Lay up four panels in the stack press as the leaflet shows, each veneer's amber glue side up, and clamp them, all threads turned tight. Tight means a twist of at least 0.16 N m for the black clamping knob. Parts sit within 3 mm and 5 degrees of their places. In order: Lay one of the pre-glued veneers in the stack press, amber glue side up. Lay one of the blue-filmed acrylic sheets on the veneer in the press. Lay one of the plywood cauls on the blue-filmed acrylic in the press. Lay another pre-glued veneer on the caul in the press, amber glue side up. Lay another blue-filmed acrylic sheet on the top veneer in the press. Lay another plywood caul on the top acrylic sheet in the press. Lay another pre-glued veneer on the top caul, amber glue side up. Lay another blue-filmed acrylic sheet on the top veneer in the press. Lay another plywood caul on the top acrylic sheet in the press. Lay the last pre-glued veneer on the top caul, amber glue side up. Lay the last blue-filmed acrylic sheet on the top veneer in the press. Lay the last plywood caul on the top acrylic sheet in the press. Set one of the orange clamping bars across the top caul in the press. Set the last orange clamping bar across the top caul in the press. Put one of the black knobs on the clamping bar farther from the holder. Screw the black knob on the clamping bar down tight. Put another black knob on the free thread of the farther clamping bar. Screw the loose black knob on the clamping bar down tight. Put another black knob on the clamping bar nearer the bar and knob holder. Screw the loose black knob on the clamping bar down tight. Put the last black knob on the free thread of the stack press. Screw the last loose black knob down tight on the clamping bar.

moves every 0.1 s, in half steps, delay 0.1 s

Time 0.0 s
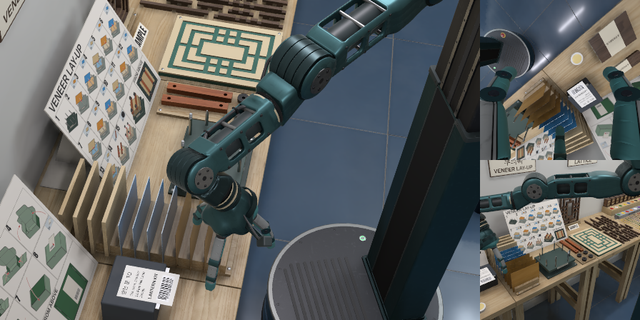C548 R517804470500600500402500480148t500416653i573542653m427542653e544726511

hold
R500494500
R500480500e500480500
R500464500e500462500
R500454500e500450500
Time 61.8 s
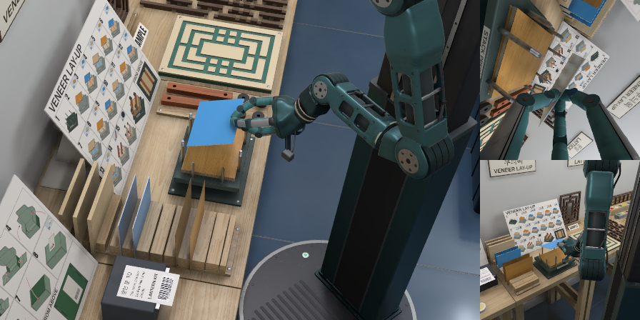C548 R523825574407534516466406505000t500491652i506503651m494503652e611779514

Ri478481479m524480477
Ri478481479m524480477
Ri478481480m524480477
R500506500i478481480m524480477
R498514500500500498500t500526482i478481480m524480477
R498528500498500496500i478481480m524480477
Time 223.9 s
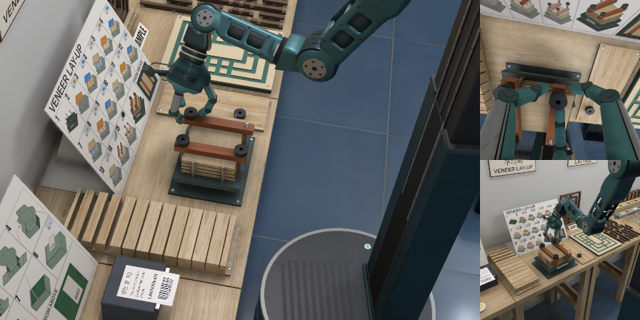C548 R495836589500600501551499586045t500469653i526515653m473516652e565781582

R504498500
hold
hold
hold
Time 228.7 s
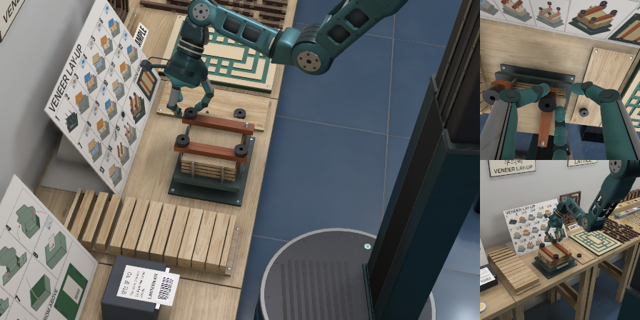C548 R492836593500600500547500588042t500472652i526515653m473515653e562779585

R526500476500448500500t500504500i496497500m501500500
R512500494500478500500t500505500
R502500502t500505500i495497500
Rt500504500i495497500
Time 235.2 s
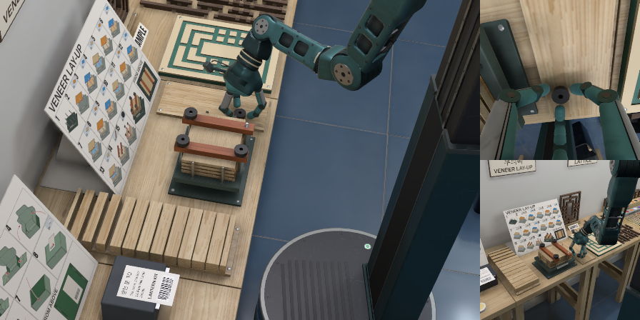C548 R527861616500600501574500567039t500472653i524514653m476514653e586786582

Rt500506500i495497500m505497500
R500502500t500506500i495497500m505497500
Rt500506500i495497500m505497500
Rt500503498i496498498m504498498
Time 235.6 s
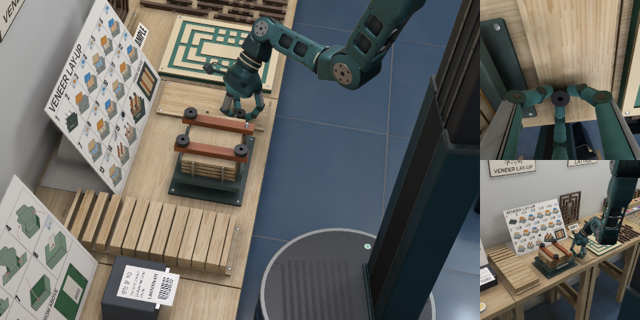C548 R527862616500600501574500567028t500478653i519511653m480512653e585786583

Rt500508496i490494495m510494495
Rt500512494i484491491m516491491
R500500500498500500500t500513494i483490490m517490491
R500492500
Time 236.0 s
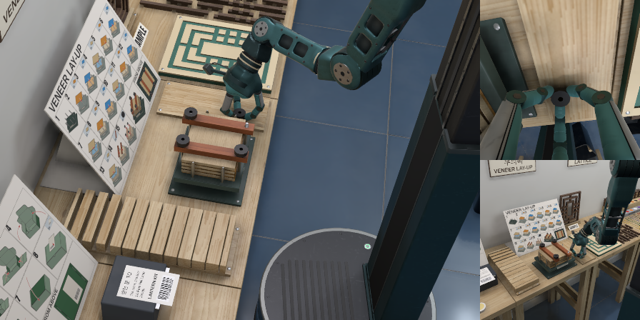C548 R527862616500600501574500567025t500480652i518510653m482511652e585786583

R500480498500498500500
R498460492502494498500
R494442484502490496500
R491424470502484494500
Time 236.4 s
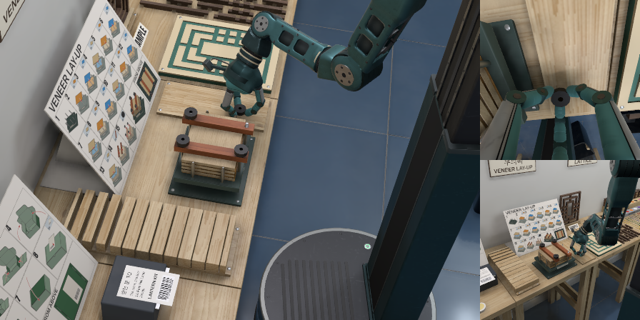C548 R527856615500600501572499569025t500480652i518510652m482511652e586786582

R491414456500480494500
R493414436500476496500
R499422422500472498500
R508440412498466502500
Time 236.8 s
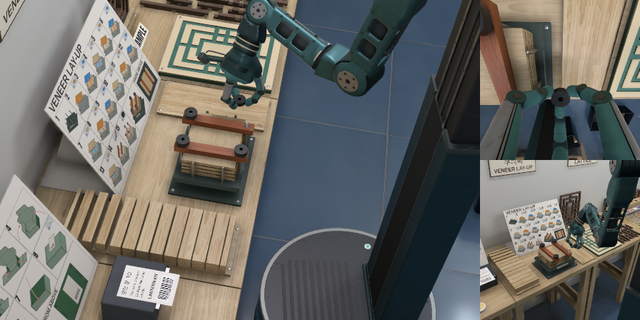C548 R525838604503600503560496580025t500480652i518510652m482511652e587787579

R516458412496462504500
R517476422496462506500
R513490440496466504500
R509502462496474500500
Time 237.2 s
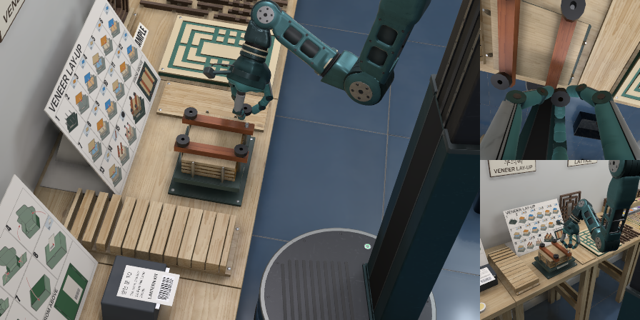C548 R529830587499600502537499593025t500480652i518510652m482511652e592788573

R504506480498482498500
R500506492498490498500
hold
hold
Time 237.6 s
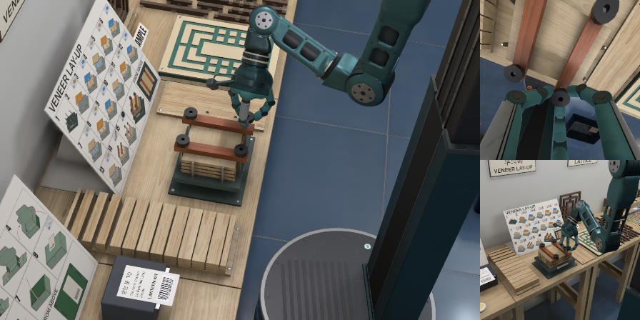C548 R529831583500600500526500597025t500480652i518510652m482511652e593788572

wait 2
R500502502
R500504502
R502506502
R502508502
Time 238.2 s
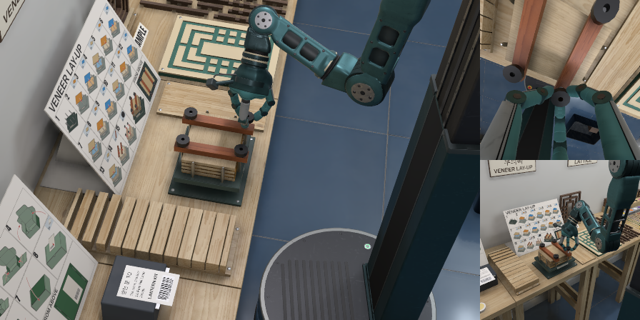C548 R529832583500600500526500596025t500480652i518510652m482511652e592788573

R502512502
R502514502
R500514500
R500510500500500502500
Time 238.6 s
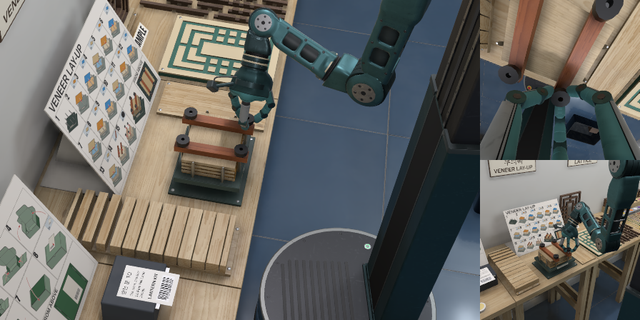C548 R530834584500600500526500596025t500480652i518510652m482511652e593788572

R500506500
R500504500500502500500
R500502500500514500500
R500502500500532500500
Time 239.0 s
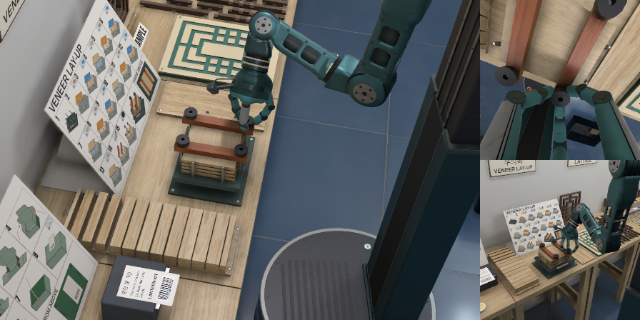C548 R530835584499600500527500596025t500480652i518510652m482511652e593788572

R500502500500558500500
R500502500500580500500m516492492
R500502500500594500500
R500502500500598500500
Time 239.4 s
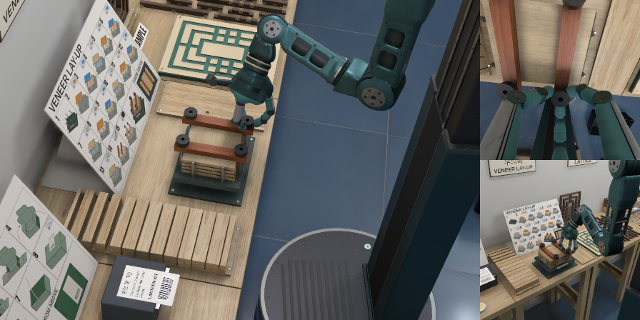C548 R530835584500600500561500579025t500480652i518510652m482511652e599788569

R500502500500598500500
R500502500500590500500m516492492
R500502500500566500500m516492492
R500502500502540500500t500509496i487493494m513494494
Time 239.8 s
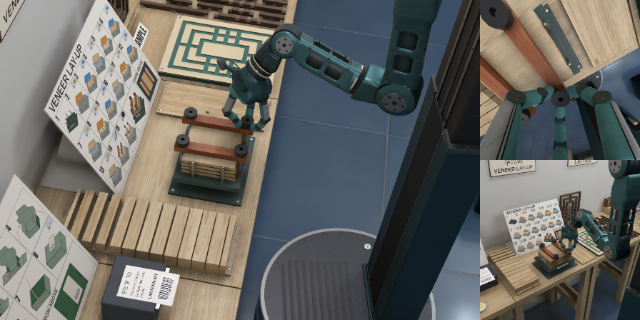C548 R530835584500600500597500523025t500480652i518510652m482511652e608787566

R500502500502522500500t500503499i496497498m504498498
R500502500500514500500t500499500i501500500m499500500
Rt500499500
Rt500498500i501501500m499501500
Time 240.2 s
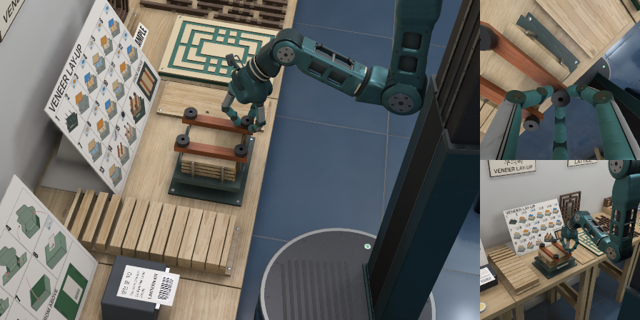C548 R529835584500600501600500502027t500479652i519511652m481511652e610787566

Rt500498500i502501500m498501500
R500502500t500494500i505503500m495503500
Rt500493500i506503500m494503500
hold
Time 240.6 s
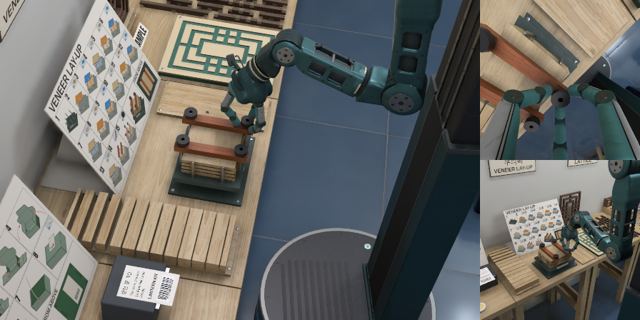C548 R530836584500600501600500501033t500475652i522512652m478513652e610787566

hold
hold
R512496502500474500500
R520494510500446500500
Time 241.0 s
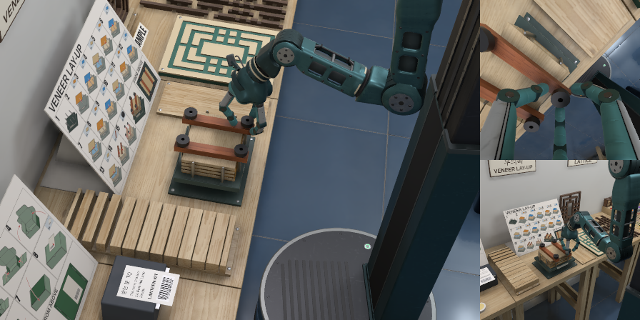C548 R530836584500600501600500501044t500470652i526515652m474515652e610787566

R513494528500432500500
R503498544500432500500
R509500550500432500500
R521500542500432500500t500504499
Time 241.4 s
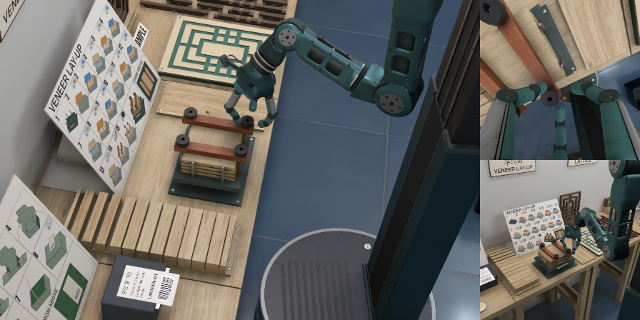C548 R532835589500600501590500543046t500467653i526515652m474515652e606788566

R532500523500432500500t500505499
R534500499500436500500t500506499
R529502467498458498500t500503499
R511502446500482498500
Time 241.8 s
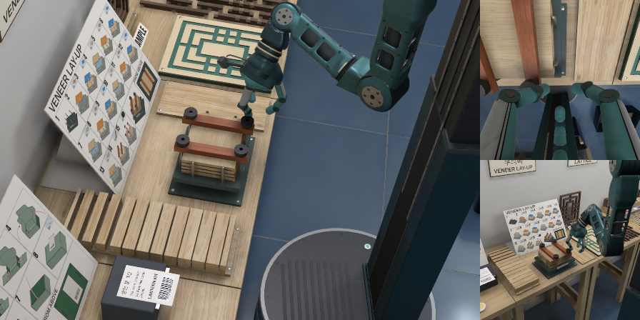C548 R536835595499600500560500580041t500473652i526515652m474515652e600788569

R485502448t500495501
R461502467t500492503
R448502497t500490503
R448500525t500491503
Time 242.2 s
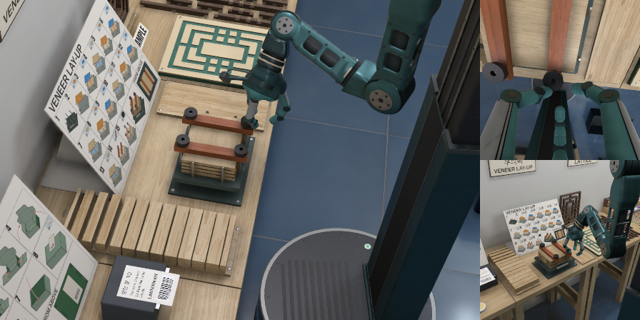C548 R537835585500600500553500585040t500476650i526515652m474515652e601788568

R465502543t500497501
R491502552t500501500
R523500540t500503499
R546498521t500505499
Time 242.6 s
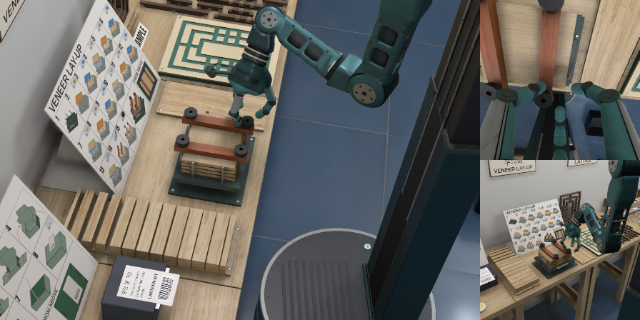C548 R529835592500600500553500585048t500464654i526515652m474515652e594788572

R552500489t500506499
R551502459t500506498
R523502442
R489502444t500494502
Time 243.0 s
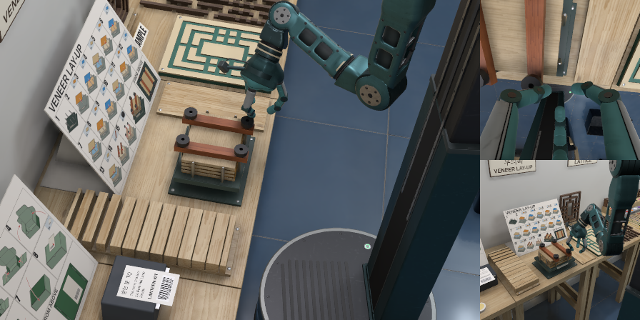C548 R537835594499600500554500584040t500476651i526515652m474515652e600788568

R461502467t500491503
R446502495t500490503
R448502525t500492502
R461502543t500497501
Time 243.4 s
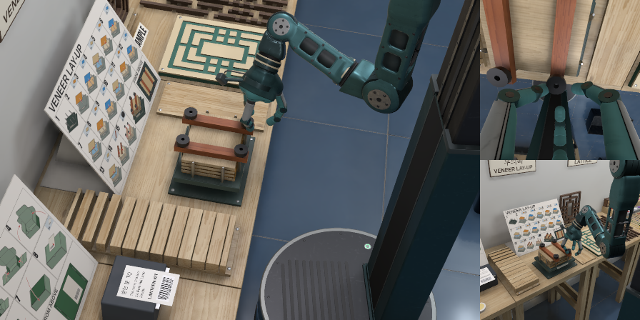C548 R534835585500600500553500585045t500468653i526515652m474515652e600788569

R493500548t500501500
R525500540t500503500
R548498517t500505499
R554500491t500505499
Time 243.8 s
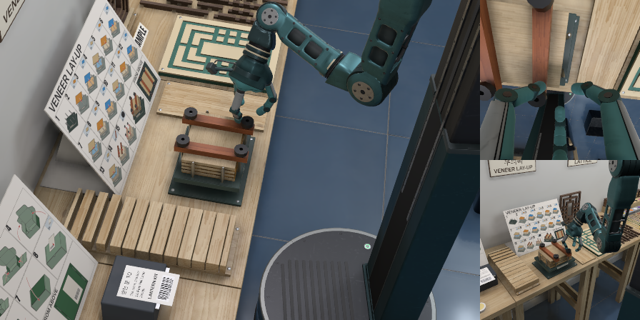C548 R531835595499600500554500584047t500465654i526515652m474515652e595788572

R545502457t500504499
R519502442
R485502448t500494502
R459502467t500491502
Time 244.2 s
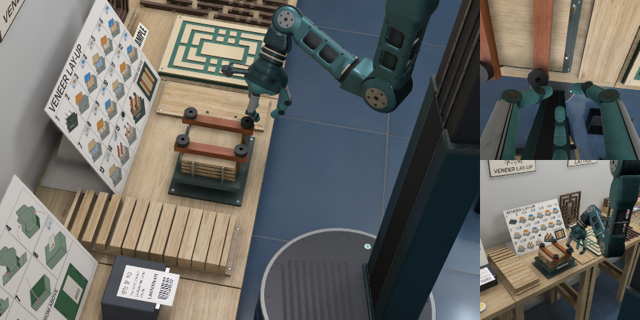C548 R539835590499600500554500584039t500477650i526515652m474515652e602788567

R446502495t500490502
R446500523t500491502
R465500543t500497501
R493500550t500501500
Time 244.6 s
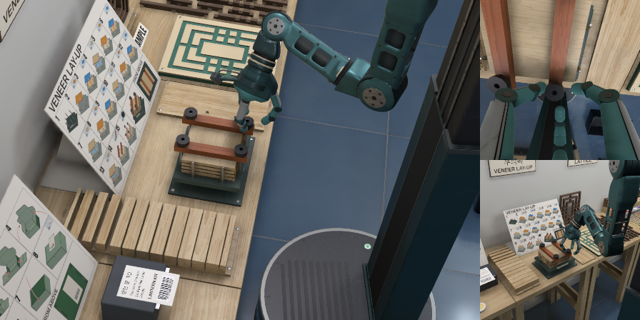C548 R531836587500600500553500585047t500465653i526515652m474515652e597788570

R525500538t500502500
R546498519t500504499
R550500489t500505499
R549502457t500505499
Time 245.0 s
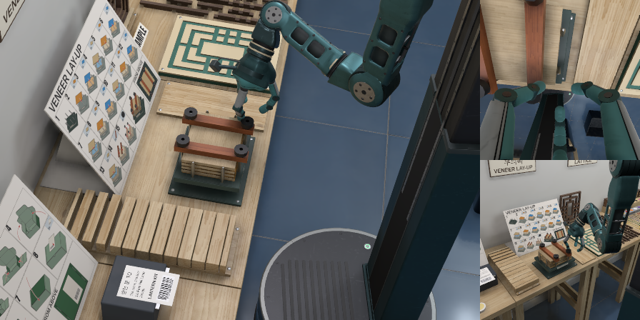C548 R532835596498600501554500584047t500465653i526515652m474515652e596788572

R521502442t500498501
R489502444t500494502
R461502465t500492503
R446502493t500490503
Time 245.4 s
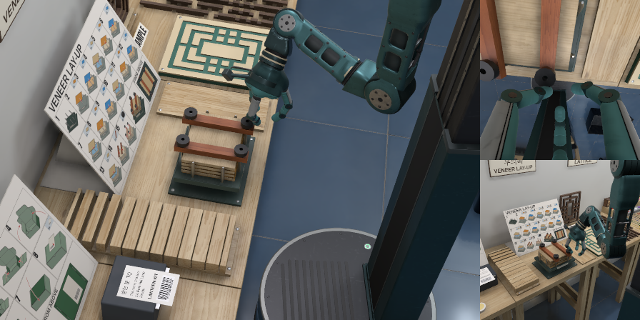C548 R538835588500600500554500584039t500477650i526515652m474515652e602788567

R450502519t500491502
R465502533t500497501
R489500542t500501500
R499498538t500502500
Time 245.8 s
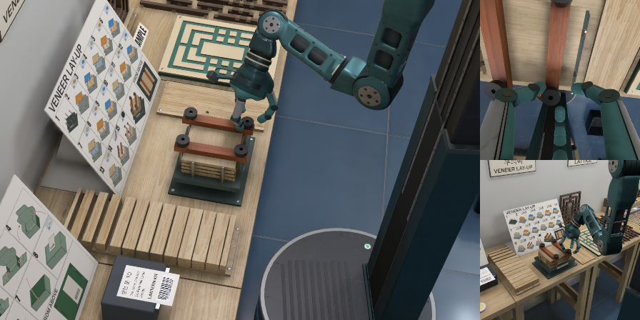C548 R530836589500600500553500585047t500465654i526515652m474515652e596788571

R486498500t500505499
R469500455t500505499
R489500444t500503499
R521500458
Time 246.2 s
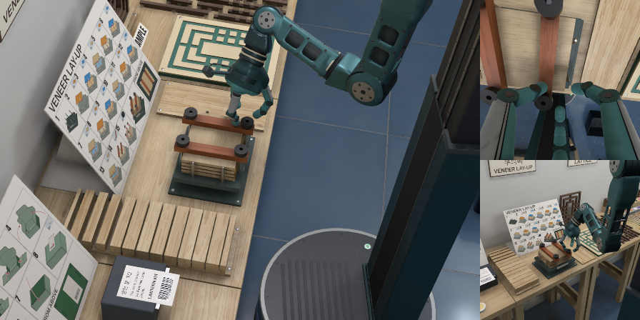C548 R526836589499600500554500584045t500468653i526515652m474515652e593788573

R524498478
hold
hold
R500502500
